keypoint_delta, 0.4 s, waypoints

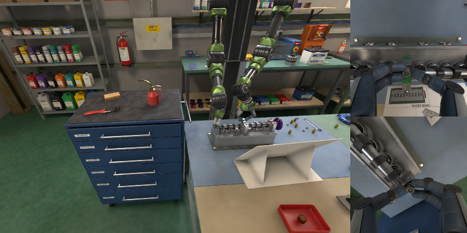R 262 648 852, 0 100 -1, -47 0 -88, 9, tips 0 -13 129, 12 13 131, -12 12 131. L 448 648 909, 0 100 -1, 100 0 -4, 10, tips 0 14 129, 12 -13 131, -12 -14 131. Base. Camera 802, -1 56 83, 100 2 0

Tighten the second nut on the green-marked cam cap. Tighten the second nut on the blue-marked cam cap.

R501500500496500497505500507t500506500i500499500m500499500 L500499500491501504510501500t500496500i500500500m500506500 B500500500
